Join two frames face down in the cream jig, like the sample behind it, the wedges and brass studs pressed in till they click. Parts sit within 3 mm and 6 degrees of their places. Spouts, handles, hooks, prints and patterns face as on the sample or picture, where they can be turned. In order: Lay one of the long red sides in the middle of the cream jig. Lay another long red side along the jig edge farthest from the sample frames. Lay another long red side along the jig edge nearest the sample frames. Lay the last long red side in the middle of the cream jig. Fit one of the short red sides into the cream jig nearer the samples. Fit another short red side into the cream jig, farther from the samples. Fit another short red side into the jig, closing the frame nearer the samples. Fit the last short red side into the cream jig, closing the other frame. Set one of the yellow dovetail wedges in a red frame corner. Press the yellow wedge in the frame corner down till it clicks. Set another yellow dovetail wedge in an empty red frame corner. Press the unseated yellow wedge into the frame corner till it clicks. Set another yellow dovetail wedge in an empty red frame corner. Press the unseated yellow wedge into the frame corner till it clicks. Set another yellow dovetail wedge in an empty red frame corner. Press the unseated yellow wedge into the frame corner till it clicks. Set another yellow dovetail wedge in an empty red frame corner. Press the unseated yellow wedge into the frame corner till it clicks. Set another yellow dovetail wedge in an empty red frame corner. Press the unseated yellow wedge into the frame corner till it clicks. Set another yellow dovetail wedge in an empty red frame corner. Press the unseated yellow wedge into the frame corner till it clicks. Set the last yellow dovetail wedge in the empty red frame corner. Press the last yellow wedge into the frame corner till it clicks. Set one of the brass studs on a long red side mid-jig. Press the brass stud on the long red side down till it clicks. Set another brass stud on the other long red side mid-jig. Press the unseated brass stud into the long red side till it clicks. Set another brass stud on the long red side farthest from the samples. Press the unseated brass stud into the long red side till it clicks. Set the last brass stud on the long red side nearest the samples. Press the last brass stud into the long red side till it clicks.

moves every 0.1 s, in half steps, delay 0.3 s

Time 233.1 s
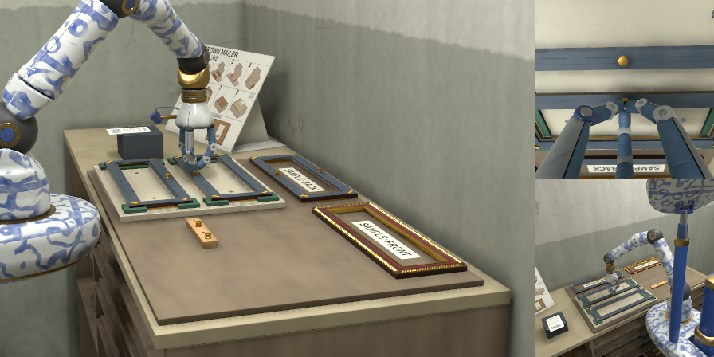C515 R456624760499600500524500597016t500483646i514508646m487508646e424523696

R509498396
R511500384
R512500380500500500500
R512500380
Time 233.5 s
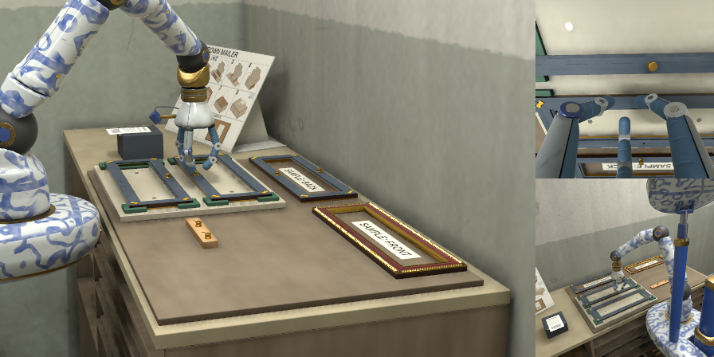C515 R458623743500600500524500597033t500475647i521512646m479512647e419517685

R511500378
R511500381
R511500381
R512500380e474494460
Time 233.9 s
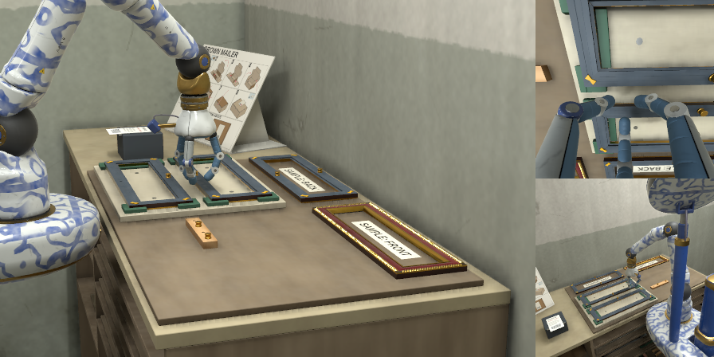C515 R460623717500600501524499597033t500475647i521512646m479512647e410512674

R511500381e478496458
R511500387
R509502396
R507512420
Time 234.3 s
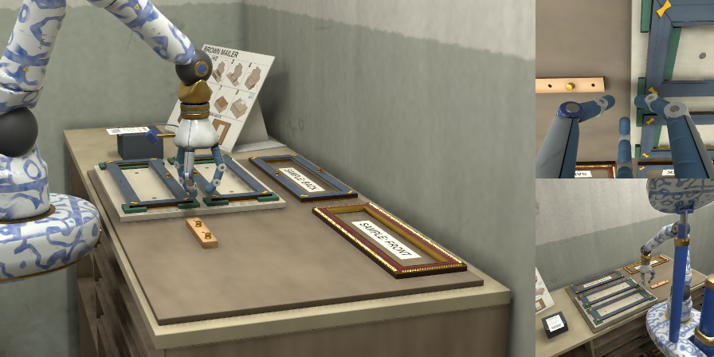C515 R462623691500600501524499597033t500475647i521512646m479512647e404510665

R505520450
R502522478
R500520494
R500512500
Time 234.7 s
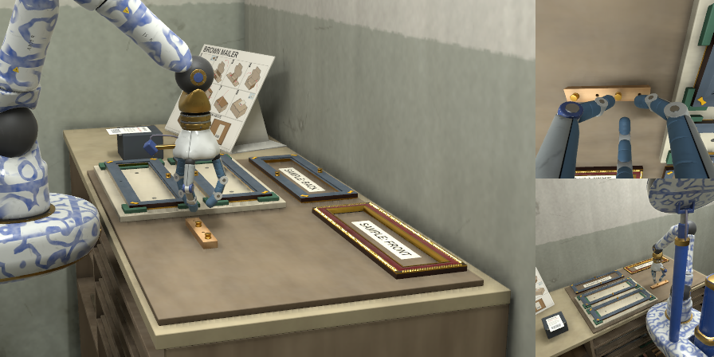C515 R464625674500600501524499597033t500475647i521512646m479512647e403511658

hold
hold
hold
R500512500t500505500i496498500m505497500
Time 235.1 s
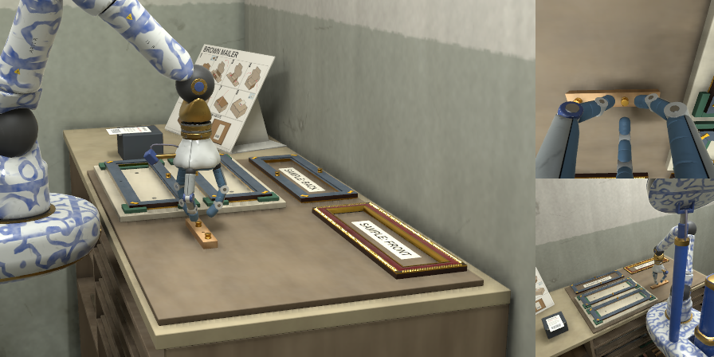C515 R464628673500600501524499597033t500475647i521512646m479512647e404512658

R499522502499498502500
R500522500t500505500i496498500m505497500
R502514501t500505500i496498500m505497500
R500508500t500505500i496498500m505497500
Rt500505500i496498500m505497500
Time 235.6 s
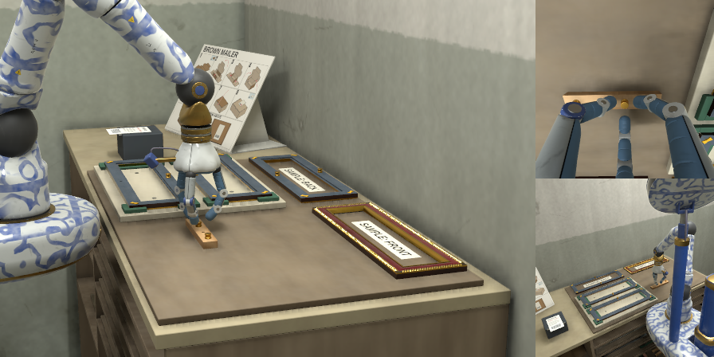C515 R464631673499600500523500597025t500480647i518510646m483510647e407513657

Rt500505500i496497500m505497499
Rt500505500i496497500m501499499
Rt500505500i496497500
Rt500506500i496497500
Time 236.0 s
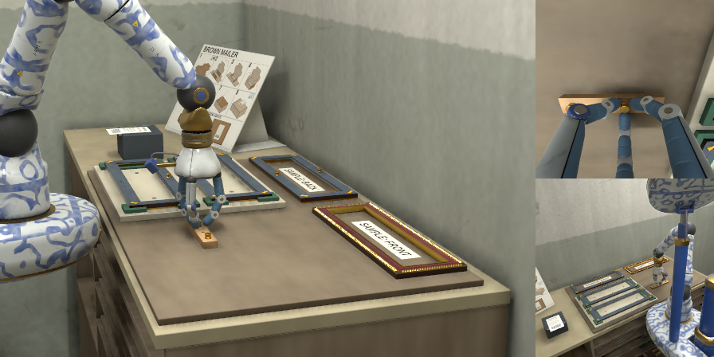C515 R464632673499600500523500597015t500485647i514508647m487508648e408513657

Rt500503498i497498498m505497497
Rt500507495i491494494m511494494
Rt500512493i485491490m516491491
Rt500513493i484491489m516491491
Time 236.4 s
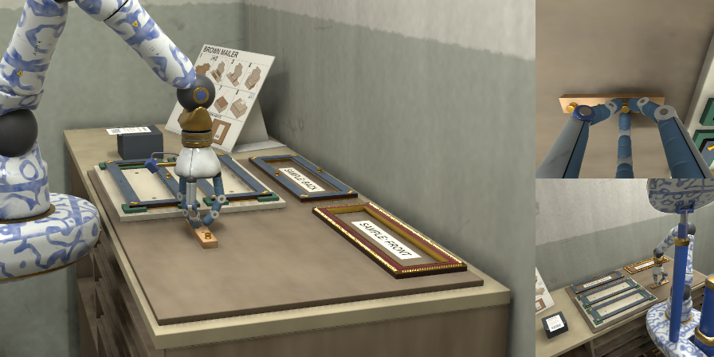C515 R464632673499600500523500597010t500489648i511507648m487508647e407513657

R500498500i484491490
R500488500
R499476502
R499462502
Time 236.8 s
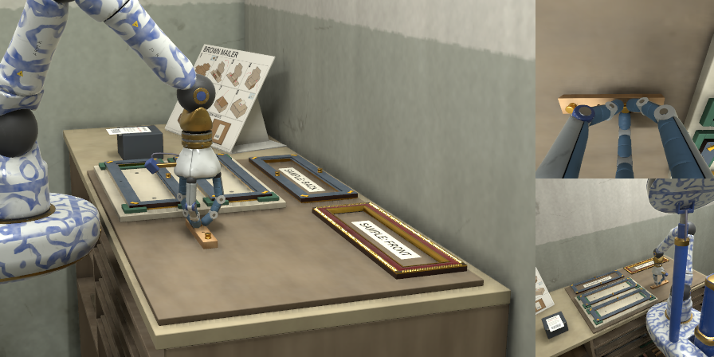C515 R464632673499600500523500597007t500490646i510505646m489506646e408513657

R498456506
R485462521
R471472544500500500500
R454484571
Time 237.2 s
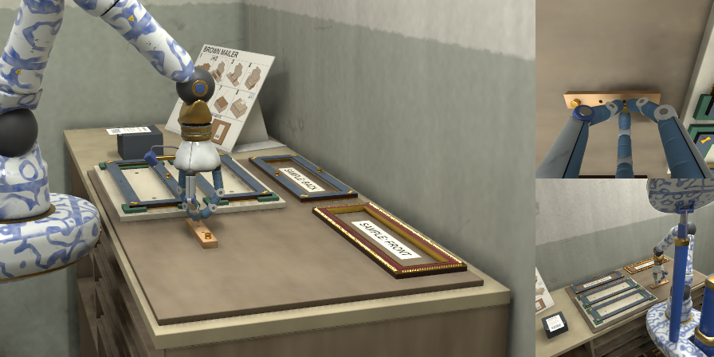C515 R464626673499600500523500597007t500490646i510505646m489506646e403511659

R440494591
R433500598
R431502601
R431500601
